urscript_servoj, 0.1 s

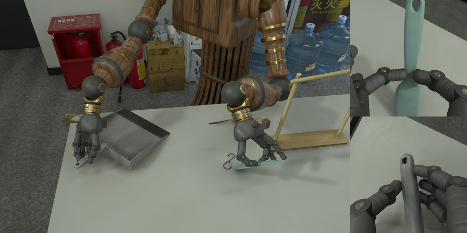R joints 61 -18 29 6 -48 109, 848 61 804, 59 37 -72, 1 -89 -45, 23, tips 0 -18 145, 23 16 146, 0 23 146, -23 16 146. L joints 12 29 112 -16 -99 156, 548 522 839, 33 69 -65, 93 -35 11, 7, tips 0 15 129, 23 -78 145, 0 -10 131, -23 -78 145. Torso joints 629. Camera 1145 686 1584, -56 -46 -69, -63 77 -1
servoj([1.0562, -0.3213, 0.4977, 0.0967, -0.8378, 1.8979]) # right
rq_move(209) # right
set_thumb([0.000, -0.018, 0.145]) # right
set_index([0.023, 0.016, 0.146]) # right
set_middle([0.000, 0.023, 0.146]) # right
set_ring([-0.023, 0.016, 0.146]) # right
servoj([0.2055, 0.4983, 1.9474, -0.2757, -1.7360, 2.7268]) # left
rq_move(241) # left
set_thumb([0.000, 0.015, 0.129]) # left
set_index([0.023, -0.078, 0.145]) # left
set_middle([0.000, -0.010, 0.131]) # left
set_ring([-0.023, -0.078, 0.145]) # left
set_torso([0.629])

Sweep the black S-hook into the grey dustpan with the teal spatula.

servoj([1.0577, -0.3199, 0.4962, 0.0994, -0.8389, 1.8981]) # right
rq_move(240) # right
set_thumb([0.000, -0.012, 0.143]) # right
set_index([0.023, 0.012, 0.145]) # right
set_middle([0.000, 0.019, 0.145]) # right
set_ring([-0.023, 0.013, 0.145]) # right
servoj([0.2083, 0.4921, 1.9431, -0.2812, -1.7330, 2.7227]) # left
rq_move(255) # left
set_thumb([0.000, 0.006, 0.123]) # left
set_index([0.023, -0.079, 0.144]) # left
set_middle([0.000, 0.001, 0.124]) # left
